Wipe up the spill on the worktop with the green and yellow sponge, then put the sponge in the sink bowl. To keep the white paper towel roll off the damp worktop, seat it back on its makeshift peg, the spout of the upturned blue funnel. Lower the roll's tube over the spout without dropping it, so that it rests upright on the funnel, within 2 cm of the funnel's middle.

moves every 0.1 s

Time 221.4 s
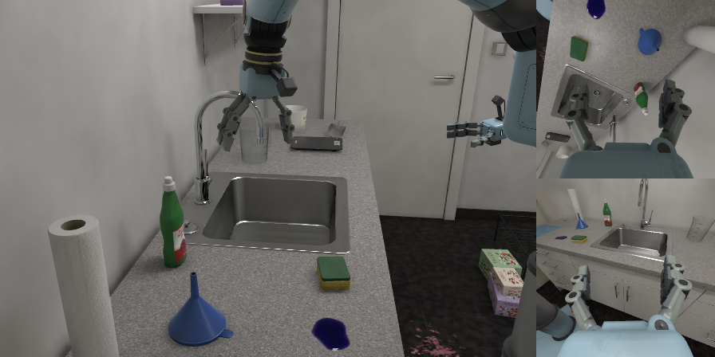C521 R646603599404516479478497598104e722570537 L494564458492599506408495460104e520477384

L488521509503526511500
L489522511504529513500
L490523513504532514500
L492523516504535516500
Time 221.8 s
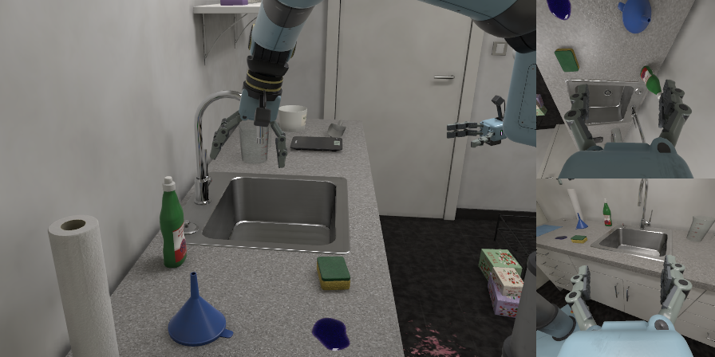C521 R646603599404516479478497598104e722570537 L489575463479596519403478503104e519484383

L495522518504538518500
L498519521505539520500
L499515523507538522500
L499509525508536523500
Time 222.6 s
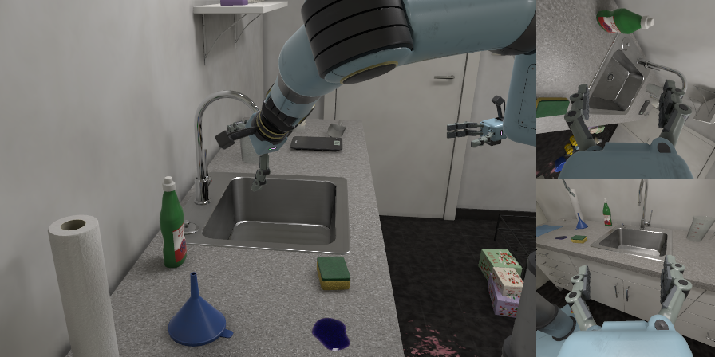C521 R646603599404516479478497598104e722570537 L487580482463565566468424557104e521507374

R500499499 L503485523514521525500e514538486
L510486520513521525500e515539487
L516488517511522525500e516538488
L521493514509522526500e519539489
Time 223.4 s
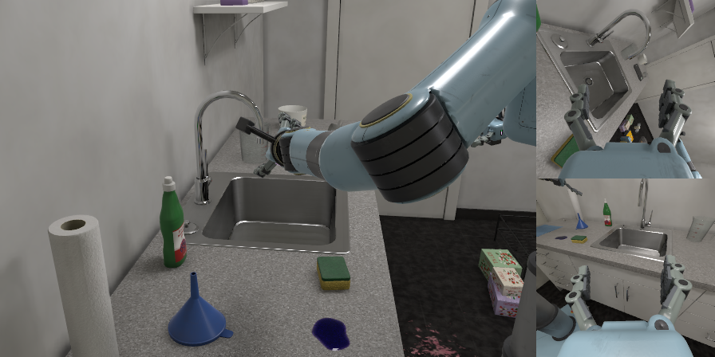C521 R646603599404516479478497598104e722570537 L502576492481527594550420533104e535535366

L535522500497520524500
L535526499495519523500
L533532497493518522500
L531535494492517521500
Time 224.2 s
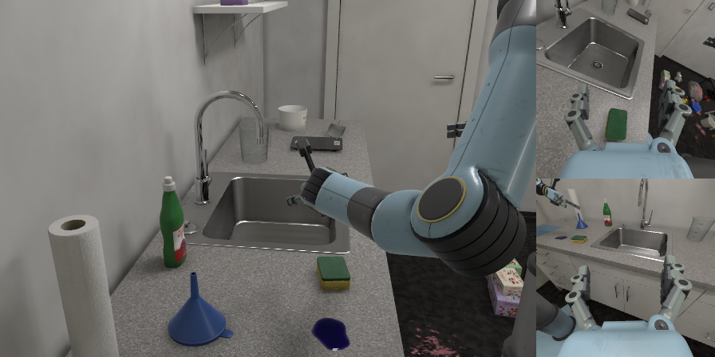C521 R646603599404516479478497598104e722570537 L527602488507542591595468508104e553557366

L516537489488511514500
L513535488489509513500
L511532488489508512500
L510528489489507510500
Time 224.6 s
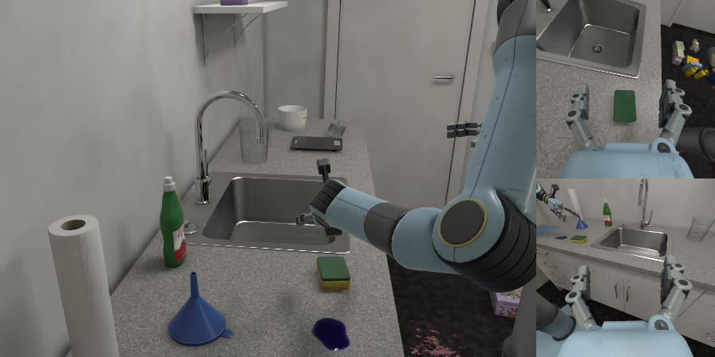C521 R646603599404516479478497598104e722570537 L534618483509558581599489496104e560563367

L508524490490506508500
L506521491492505507500
L505518492493504506500
L503514493494503504500
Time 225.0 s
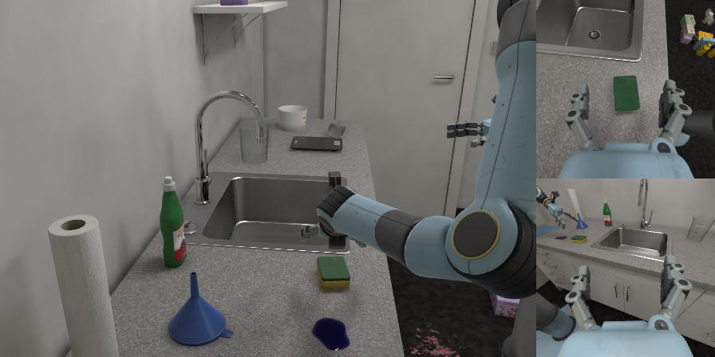C521 R646603599404516479478497598104e722570537 L536626479508567574600498490104e565567368

L502509495495502503500
L501506497
hold
hold
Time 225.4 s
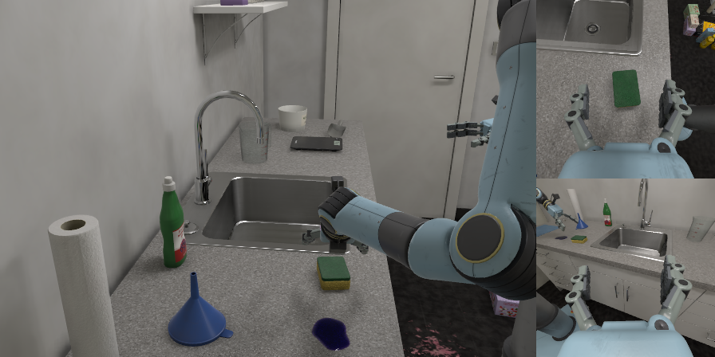C521 R646603599404516479478497598104e722570537 L537629478508570571599500489104e567568369

hold
L501506503498498501495
L501514507496496501486
L502525512494493500500
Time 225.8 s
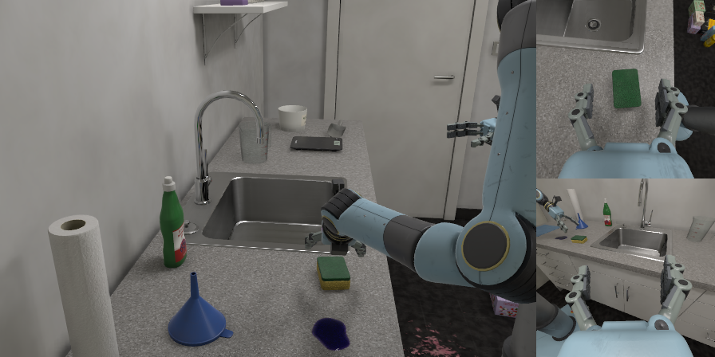C521 R646603599404516479478497598104e722570537 L537632480505572569600500493090e570571372

L501531514493492500486
L502535512494493500500
L501533508496495500500
L500527503497497500500
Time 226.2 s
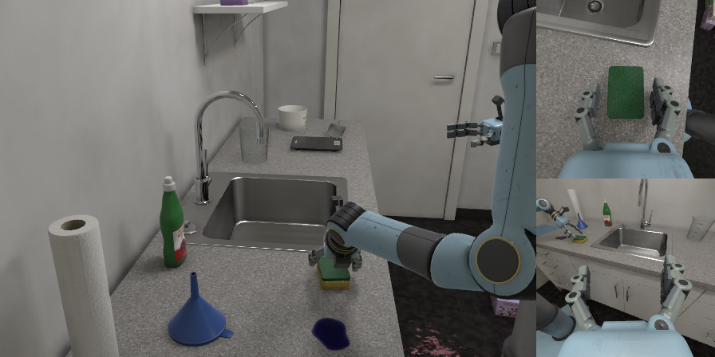C521 R646603599403516479478497598104e722570537 L538646484500577564600500501080e580581383

L499519500
L500510500
hold
hold
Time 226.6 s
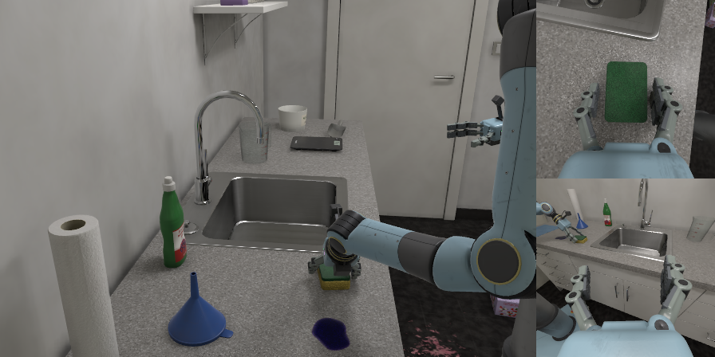C521 R646603599404516479478497598104e722570537 L538650485499578563600500502080e582583387

L500500499500500500460
L500500499500500500460
L500500500500500500460
L500499500
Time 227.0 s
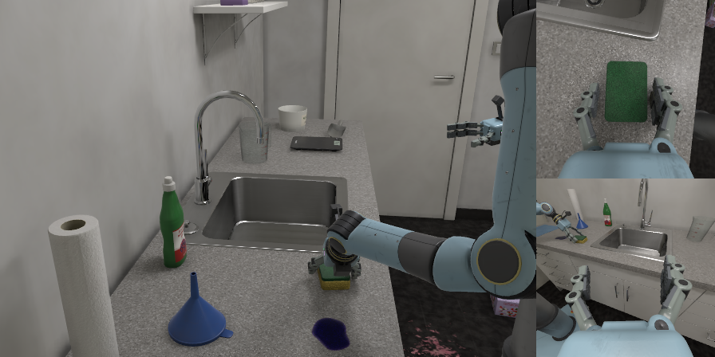C521 R646603599404516479478497598104e722570537 L538650484499578563600500502080e582583386

hold
hold
L500500500500500500464
hold
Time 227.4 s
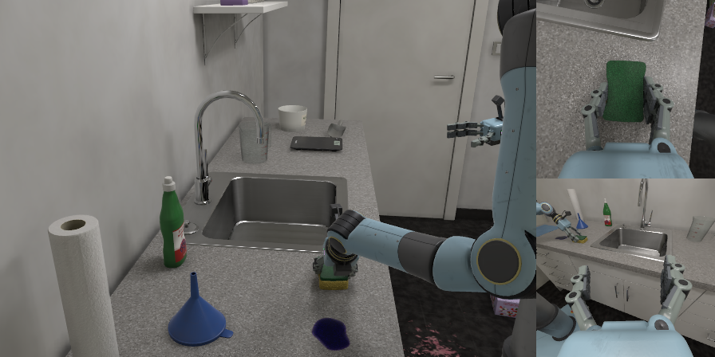C521 R646603599403516479478497598104e722570537 L538650484499578563600500502049e582583386

hold
hold
L500499499
L500492498
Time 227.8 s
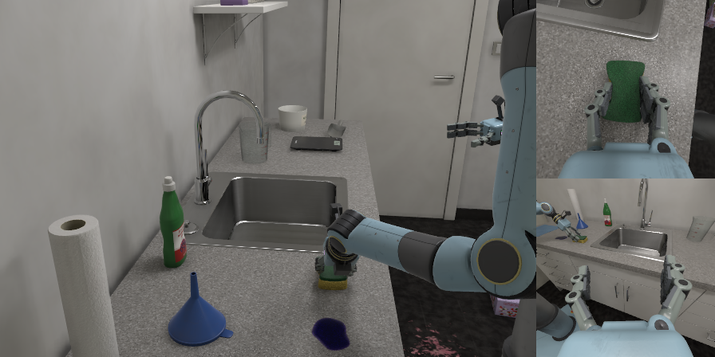C521 R646603599403516479478497598104e722570537 L538649484499578563600500502041e582583386

L500484495500500500497
L498480485
L496482474
L494490461
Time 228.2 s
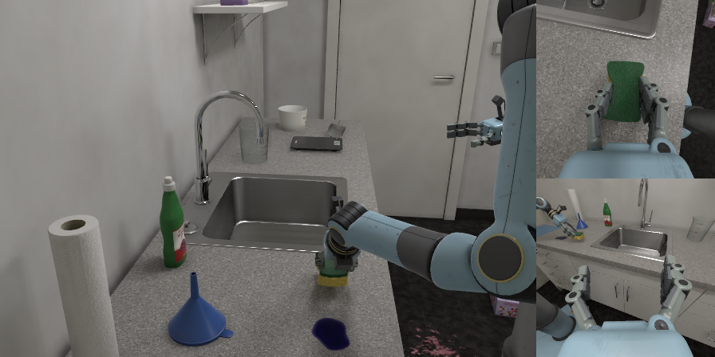C521 R646603599404516479478497598104e722570537 L537642477499578563600500502041e578578378

L493497452
L493502448
L493503450
L494510459
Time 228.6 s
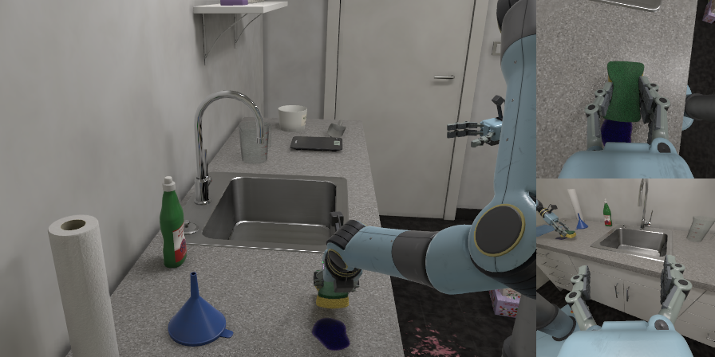C521 R646603599404516479478497598104e722570537 L534643457499578563600500502041e568562361

L495517470
L497520483
L499518492
L500511498
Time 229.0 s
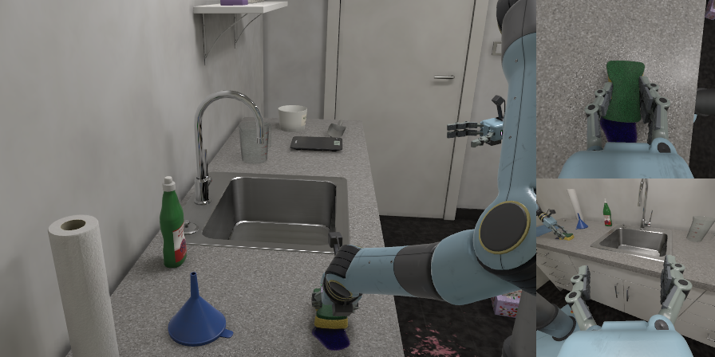C521 R646603599403516479478497598104e722570537 L533650451499577564600500502041e569560360

L500505499
hold
hold
hold
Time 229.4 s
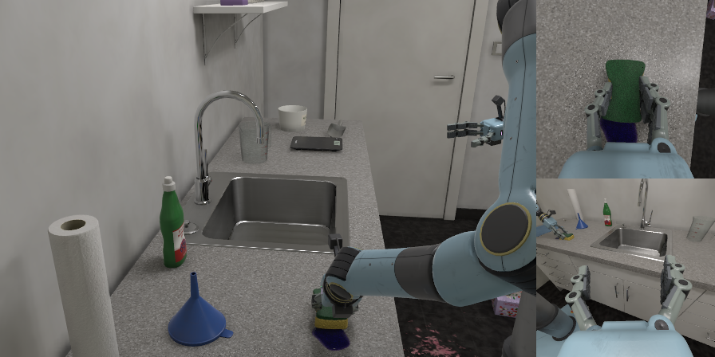C521 R646603599404516479478497598104e722570537 L533650451499577564600500502041e569561360

L496501492
L491500484
L487501477499501500500
L486501474
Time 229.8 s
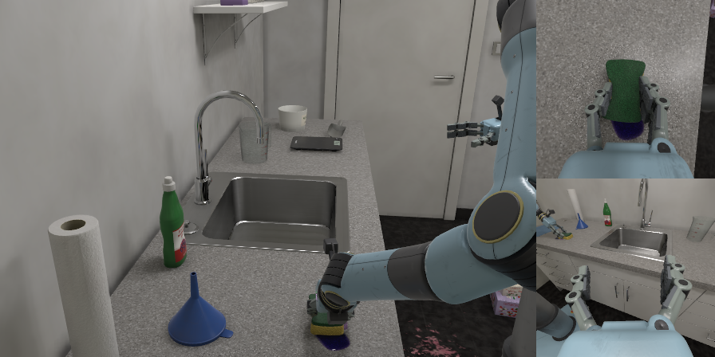C521 R646603599403516479478497598104e722570537 L530650446499577563600500501041e566557358

L487501473
L488501473
L495502476499501500500
L505502479
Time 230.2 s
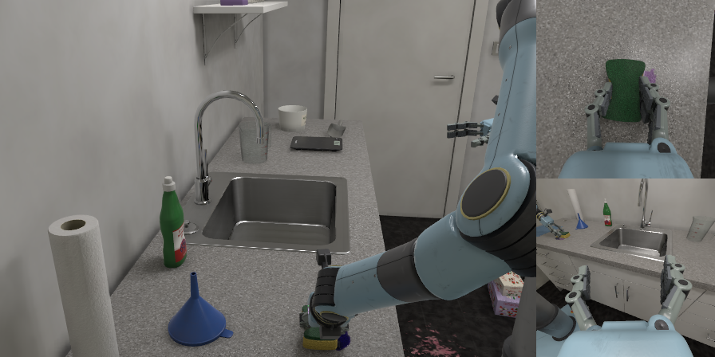C521 R646603599403516479478497598104e722570537 L526650436500577563600500500041e561550355

L517502485500502500500
L525501491
L525501501500501500500
L521501511499501500500
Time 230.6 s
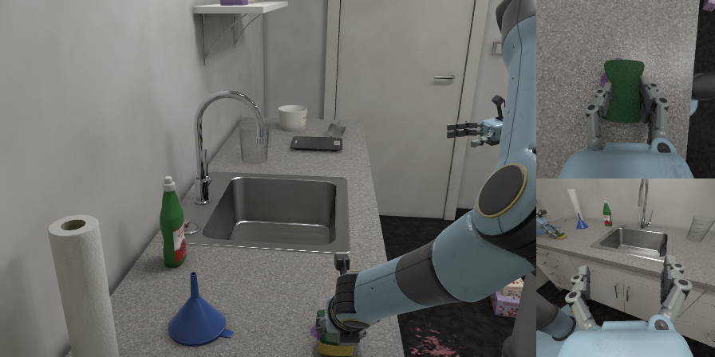C521 R646603599404516479478497598104e722570537 L533650433500577564600500499041e563548352

L514500520500502500500
L509498524
L505490519
L502481513500501499500
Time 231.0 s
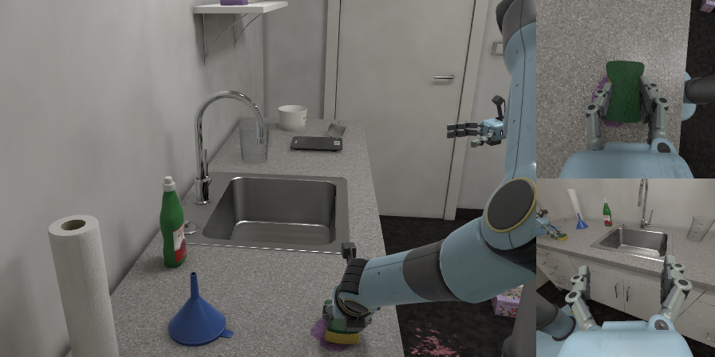C521 R646603599403516479478497598104e722570537 L537647441501577563600501497041e567552353

L500476516
L498478526500502499500
L496482540500502499500
L494486550499502499500
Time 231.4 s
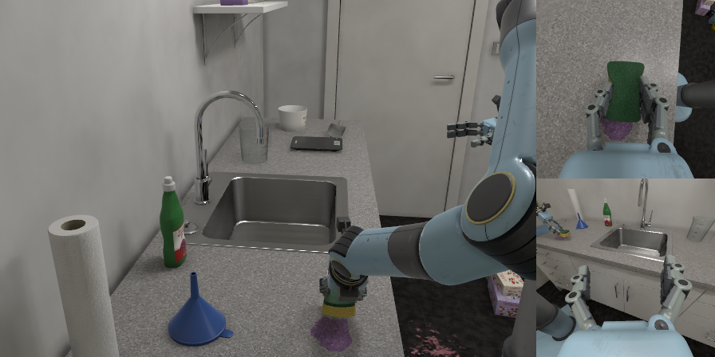C521 R646603599404516479478497598104e722570537 L536640453504578563600499495041e562551355

L493488556499502499500
L493488556499503499500
L492488556499503499500
L492489556499503500500
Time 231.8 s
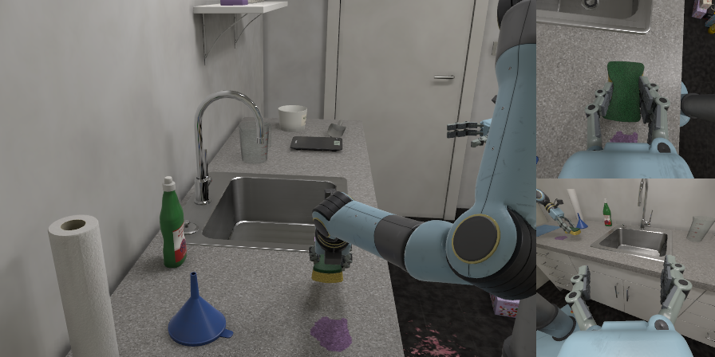C521 R646603599404516479478497598104e722570537 L533635475507579561600498491041e566569371

L492489556499502500500
L492488555499502499500
L492487555499502499500
L492487556499503499500
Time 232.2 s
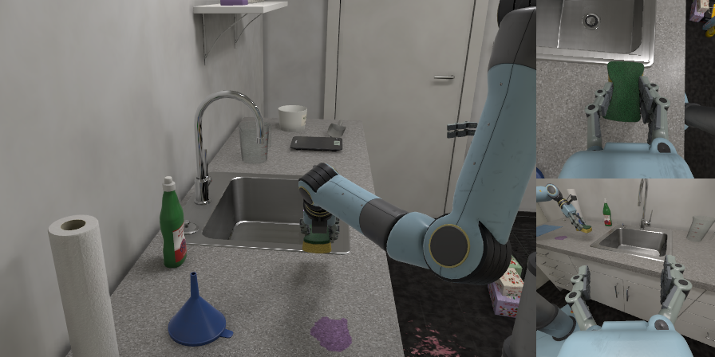C521 R646603599403516479478497598104e723570537 L530631498510580559599497488041e568583395

L492488556499503500500
L492487555499502500500
L492487555499502500500
L492486555499502500500
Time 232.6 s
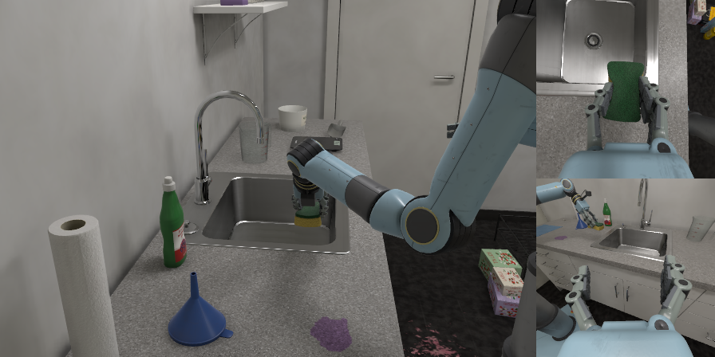C521 R646603599403516479478497598104e722570537 L527626521513581558599496484041e568586422

L491486555499502500500
L491486554499502499500
L491487554499502499500
L492487551499502500500
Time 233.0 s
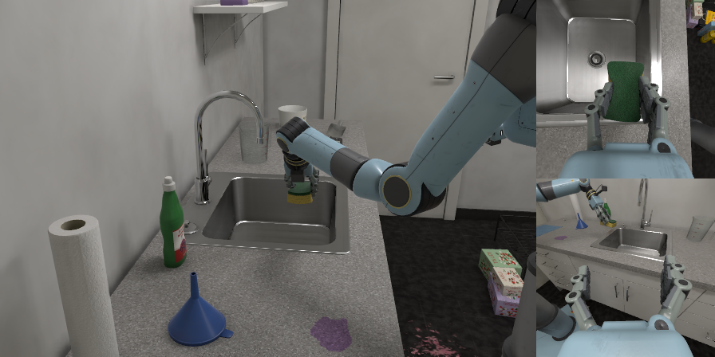C521 R646603599403516479478497598104e722570537 L524621543516581556598494480041e564580446

L494489540
L495492527500501500500
L497497513
L498498504
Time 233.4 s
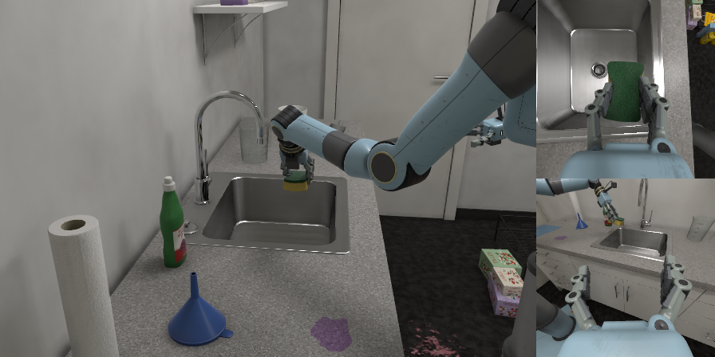C521 R646603599404516479478497598104e722570537 L523619553517582555597494478041e561573459

hold
hold
hold
R500501500 L500502499
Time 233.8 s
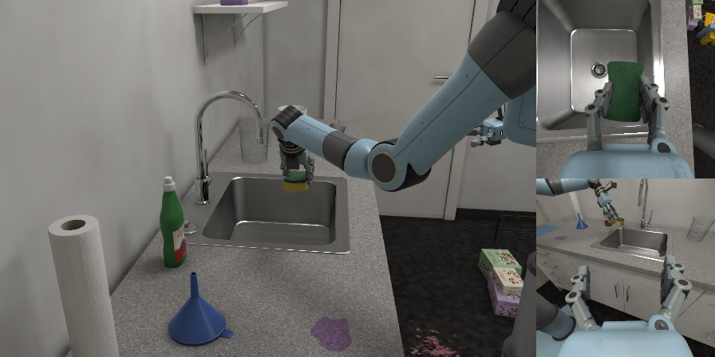C521 R646603599403516479478497598104e722570537 L523619553517581555598494479041e561573459

R500505500e499504500 L500506499e500505499
R500511500e500511500 L500511499e500511500
R500517499e501518500 L500517500e500519500
R500522500e500522500 L500522500e500522500
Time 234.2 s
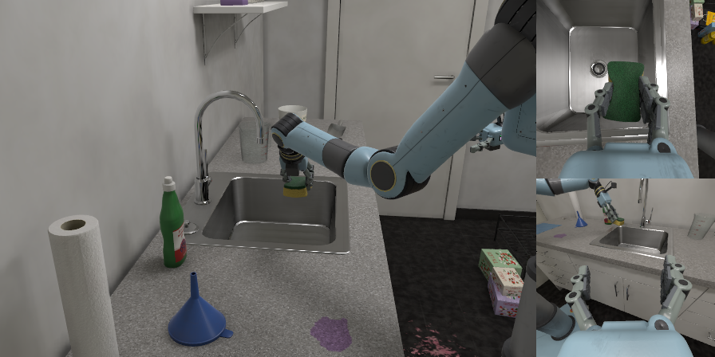C521 R646608599404516479478497598104e722574537 L523624553517581555598494479041e561577459

R500527500e497524500 L500527500e501523500
R500527500e497524501 L500527500e501523500
R500526499e498524500 L500526500e501523500
R501523499e500523500 L500523500e501523500
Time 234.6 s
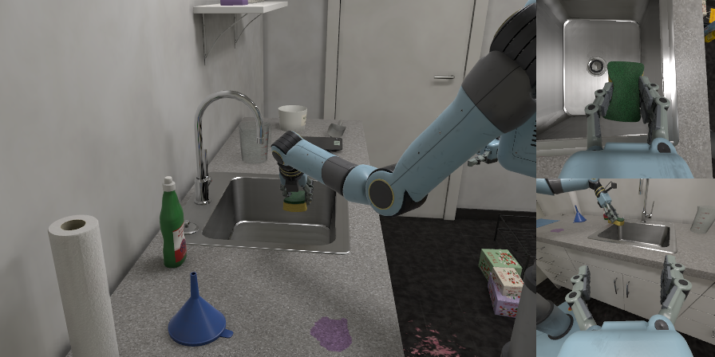C521 R646619599404516479478497598104e721584537 L522635553517581555598494479041e561586459

R501523499e500522500 L501522499e501523499
R501521500e501522500 L500520499e501523499
R500521500e501522500 L500521499e500523500
R500521500e501522500 L500522500e500523500
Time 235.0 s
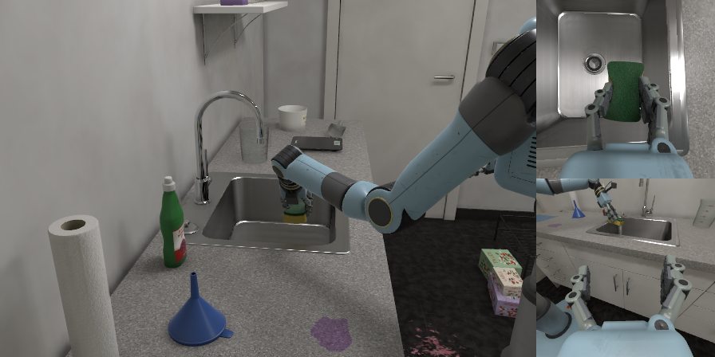C521 R646628599404516479478497598104e721593537 L523644553517581555598494479041e561596458

R500523500e500522500 L500523500e500523500
R500522500e500523500 L500522500e500523500
R500521500e501523500 L500521500e500523500
R500521499e501523500 L500521500e500524500
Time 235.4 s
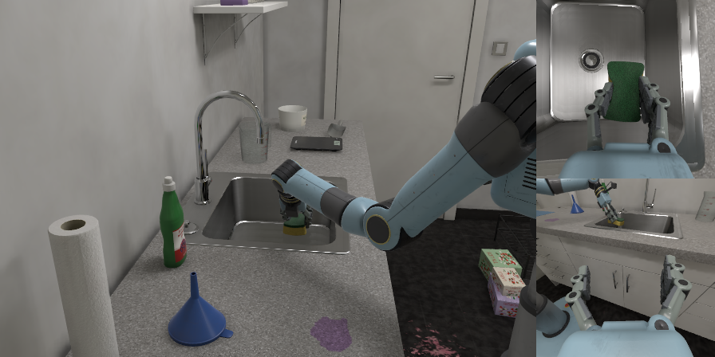C521 R646637599404516479478497598104e721602537 L523653553517581555598494479041e561605459

R501523499e501523500 L500522499e500524500
R500523499e500523500 L500523499e500524499
R500522500e500522500 L500522500e500523500
R500518500e502521500 L500518500e500523500
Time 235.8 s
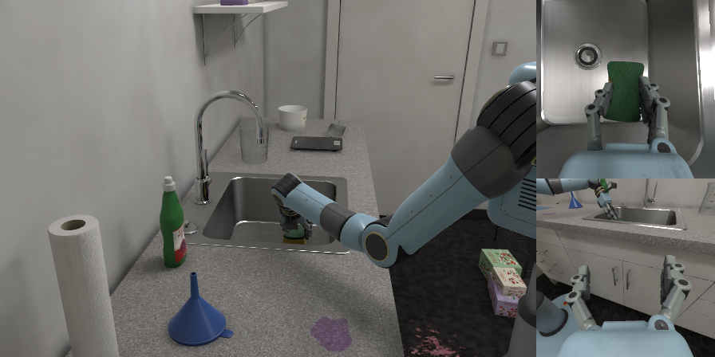C521 R646646599404516479478497598104e721611537 L523662553517581555598494479041e561614458

R500513500e505518500 L500512500e500521500
Re504511500 L500506499e500513500
hold
L500499500
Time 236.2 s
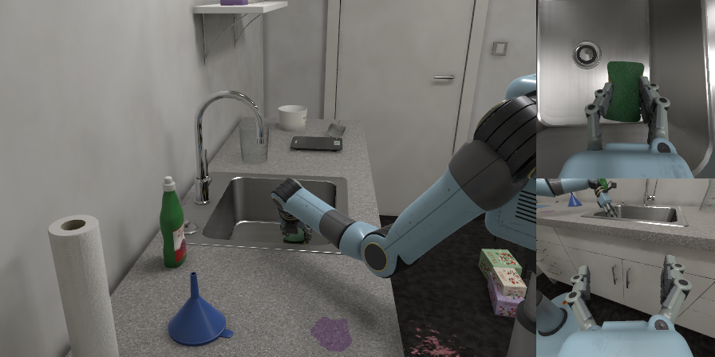C521 R646649599404516479478497598104e723616537 L522665553517581555598494479041e561620458

hold
hold
L503507503499501501500
L505515507498503501500
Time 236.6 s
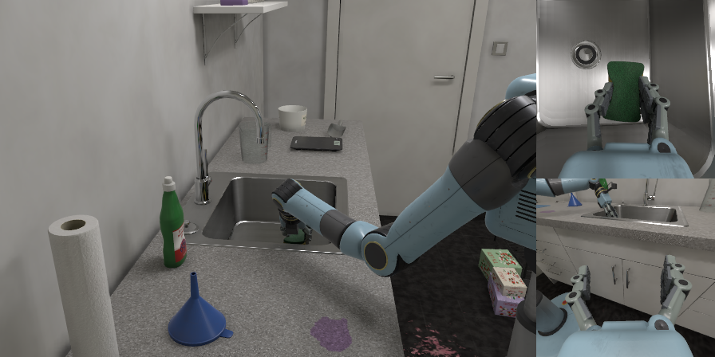C521 R646649599404516479478497598104e723616537 L523665553517582555597494478041e561620459

L509526513496505501500
L510533515495505502500
L512536513496504502500
L512534510497503502500
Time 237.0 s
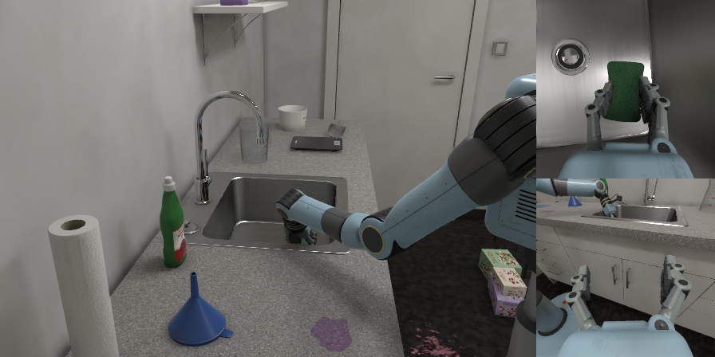C521 R646649599403516479478497598104e723616537 L527678559519585549596495472041e561615467

L510530506498502501500
L509526504
L506522502
L505517501500500501530
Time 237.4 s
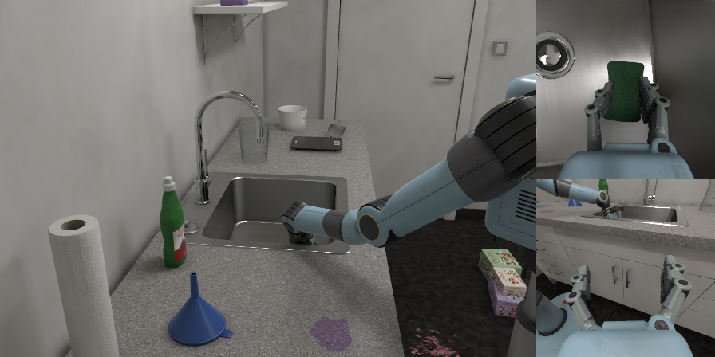C521 R646649599404516479478497598104e723616537 L531689561520586547595495470041e560610472

L503509500
hold
hold
hold
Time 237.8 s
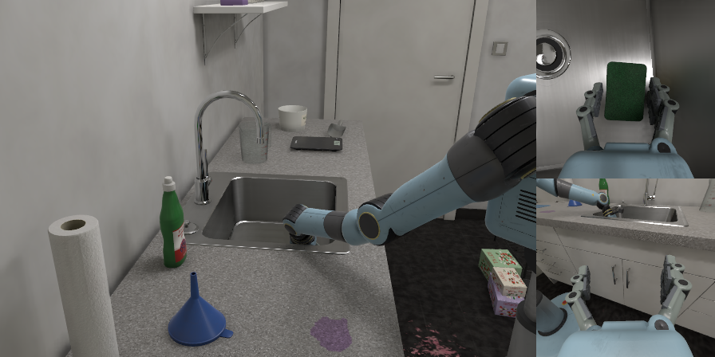C521 R646649599404516479478497598104e723616537 L532691561519586547595495470071e560610473

hold
L500499500
L498491499
L496481498
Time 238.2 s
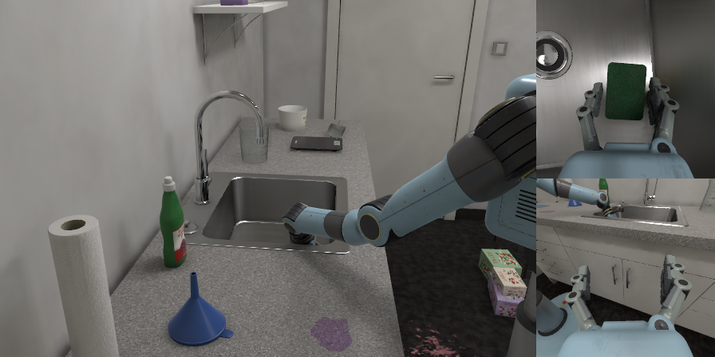C521 R646649599404516479478497598104e723616537 L531690561519586547595495470071e561610472

L493467496
L490458496501500499507
L487451495
L485451494502501499518
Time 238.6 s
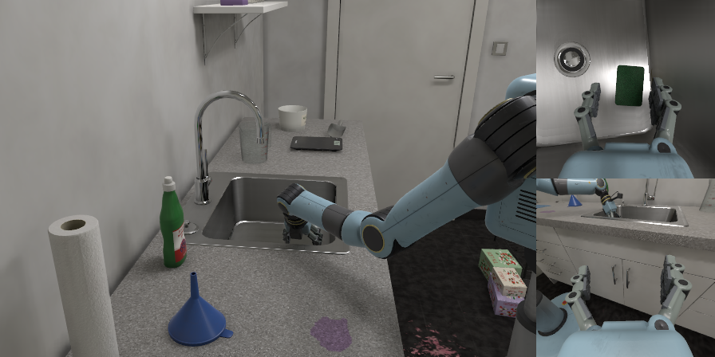C521 R646649599404516479478497598104e723616537 L527672559519585548595495471081e561614468

L483450494504501499500
L482451494505501498514
L481451494505501498500
L482454494505500498509
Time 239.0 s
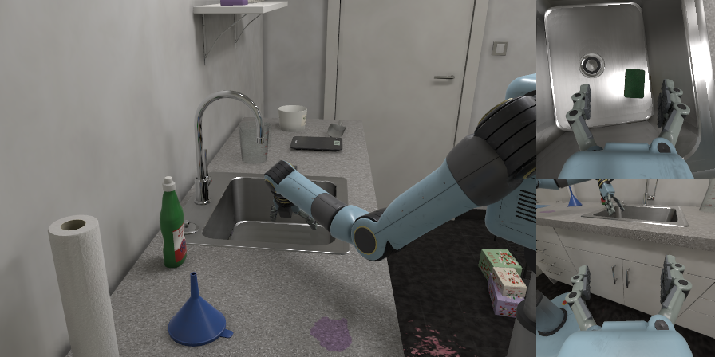C521 R646649599404516479478497598104e723616537 L519653557521582553595495469102e556614464

L486464495504500498500
L491476496503500499500
L495488499
hold
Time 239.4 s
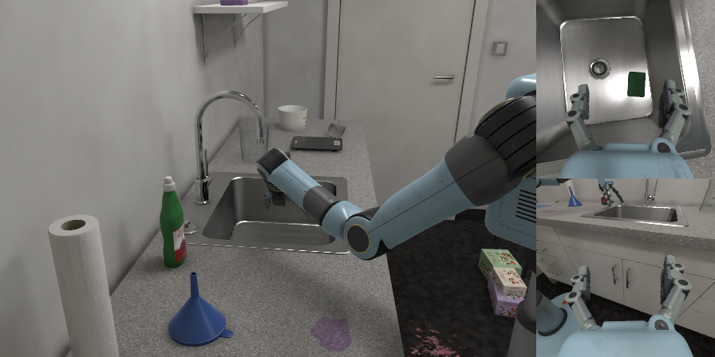C521 R646649599403516479478497598104e723616537 L516644556522580556595495470103e552612463

hold
hold
hold
R500499500 L500498499
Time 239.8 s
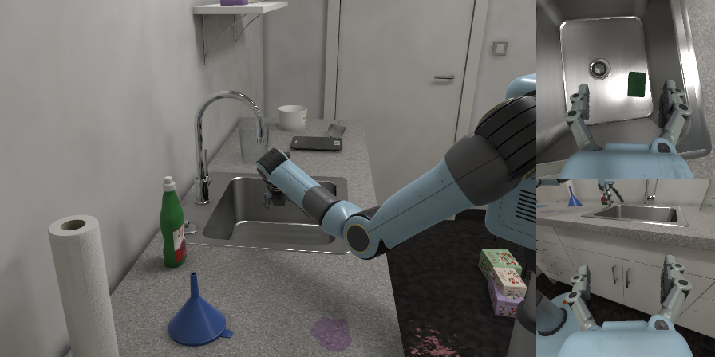C521 R646649599404516479478497598104e723616537 L516645556522580556595495469103e552612463

R500495500e500495500 L500494499e499494500
R500488500e499489500 L500488499e500488500
R500482499e499482500 L500482500e500480500
R500478499e500478500 L500478500e500477500
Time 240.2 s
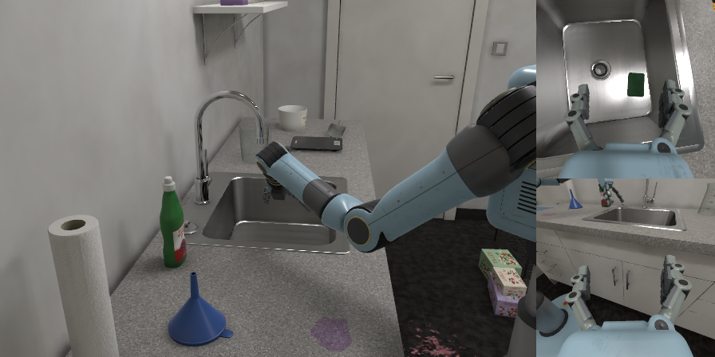C521 R646643599403516479478497598104e723612537 L516639556522580556595495469103e552608463

R500473499e502476500 L501473500e499475501
R501470500e504475500 L501470500e499475501
R501473500e502476500 L500473499e499476501
R501477500e500477500 L500477499e499476500
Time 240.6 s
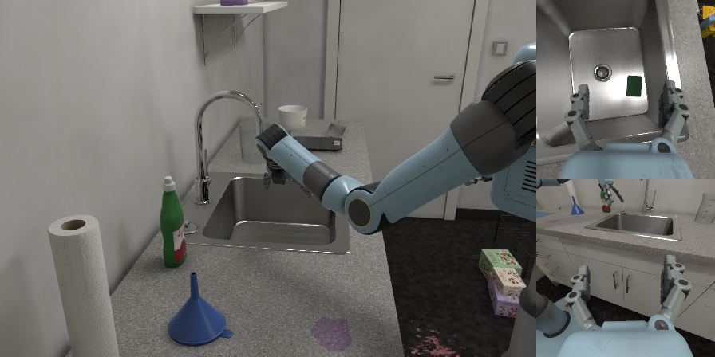C521 R646633599404516479478497598104e724602537 L516628556522580556595495469103e552598463

R500478500e499478500 L500479499e500476500
R500477500e499477500 L500477500e500476500
R500477499e500477500 L500476500e500476500
R500477499e500477500 L500476500e500476500
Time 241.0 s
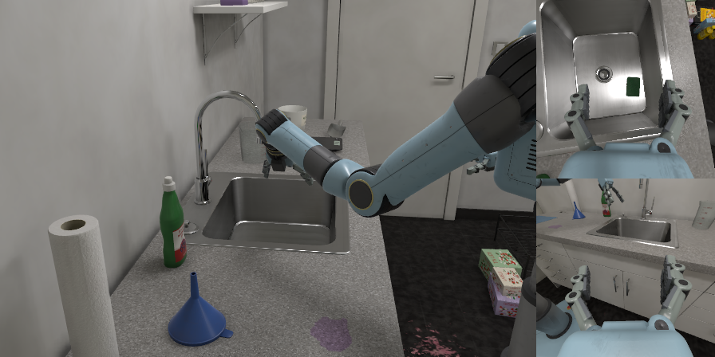C521 R646623599403516479478497598104e723593537 L516619556522580556595495469103e552589463

R500476499e500477500 L500476500e500476500
R500476500e500477500 L500477500e500476500
R500477500e500477500 L500477499e500477500
R500478500e499478500 L501478499e500477500
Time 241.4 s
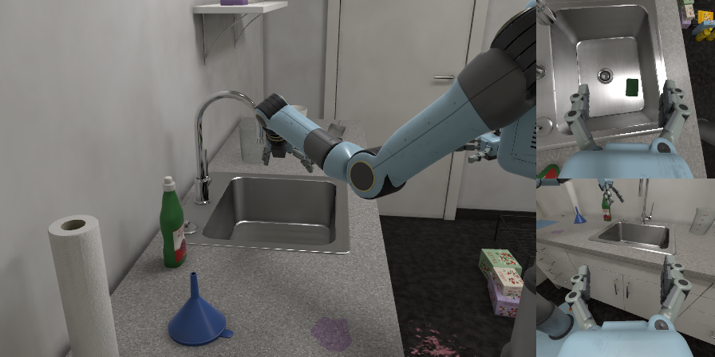C521 R646614599403516479478497598104e723584537 L516610556522580556595495469103e552579463

R500478499e499478500 L501477499e500477500
R500476499e500477500 L500476500e500476501
R500476499e500477500 L500477500e499476500
R501476500e500477500 L500477500e499476500
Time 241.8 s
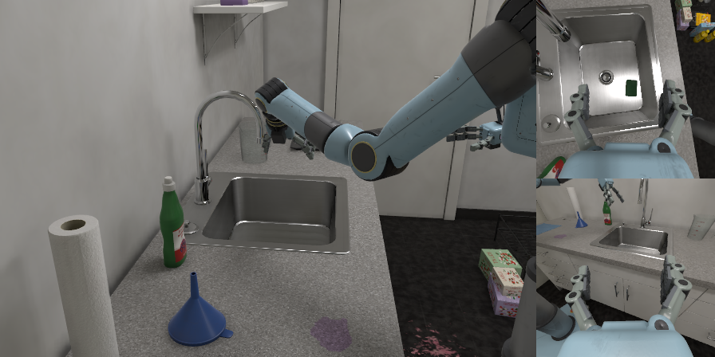C521 R646605599404516479478497598104e723574537 L516601556522580556595495469103e552570463

R501480500e498478500 L500479499e500477500
R500484500e496479501 L500483499e500478500
R500489499e496486500 L500490499e500485500
hold
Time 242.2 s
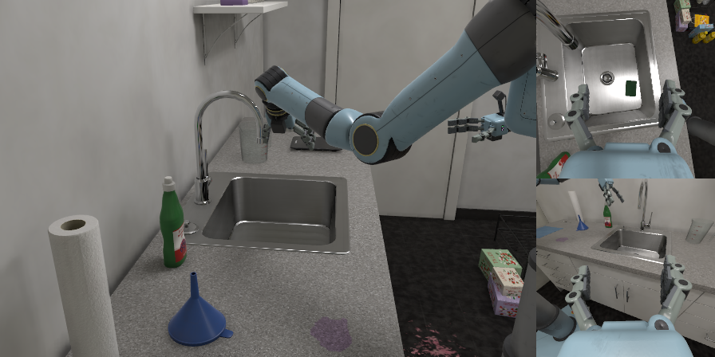C521 R646599599404516479478497598104e722566537 L516595556522580556595495469103e552562463

R500499500 L501499500
hold
hold
hold
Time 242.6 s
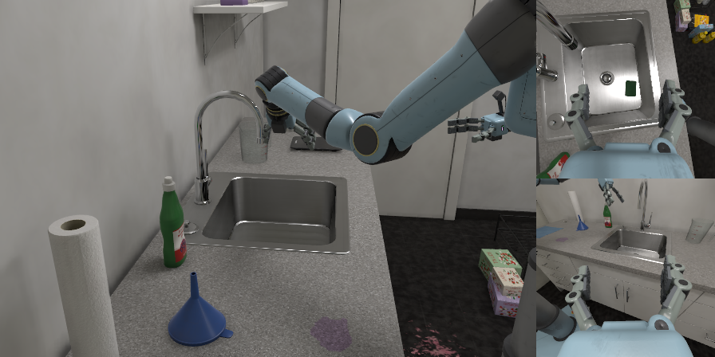C521 R646599599404516479478497598104e722566537 L516595556522580556595495469103e552562463

L499499498
L493498492500497500500
L486497484500493500500
L476494473500488500500
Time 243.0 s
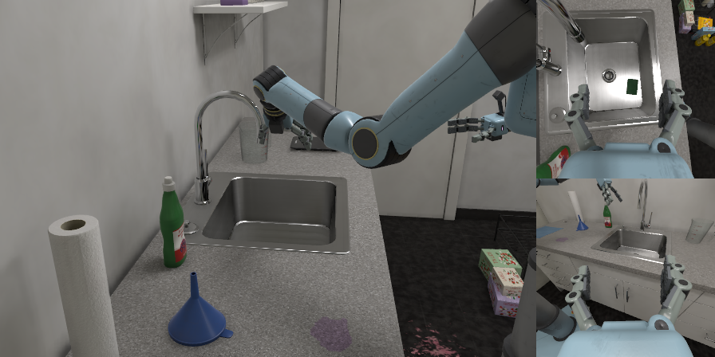C521 R646599599404516479478497598104e722566537 L512594552518580557597495476103e551563460

L468493465500485500500
L462492460500482501500
L461492458500481501500
L461492457500481501500
